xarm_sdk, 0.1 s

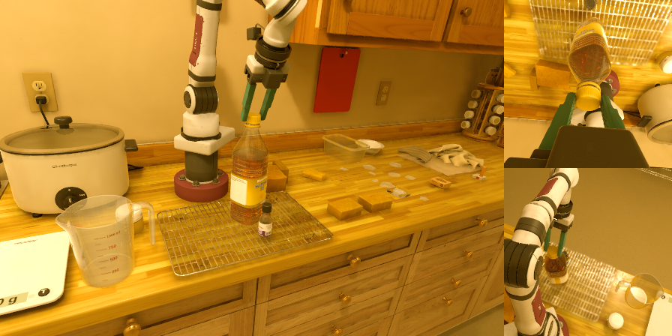R 202 -116 297, -30 30 -91, -71 -71 0, 36. Camera 435 -774 466, -30 87 -40, 93 35 6
arm.set_servo_cartesian([201.9, -116.5, 296.6, -179.9, 25.1, -45.0])
arm.set_gripper_position(379)

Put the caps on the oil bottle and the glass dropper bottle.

arm.set_servo_cartesian([201.8, -116.5, 295.3, -180.0, 25.1, -45.0])
arm.set_gripper_position(496)
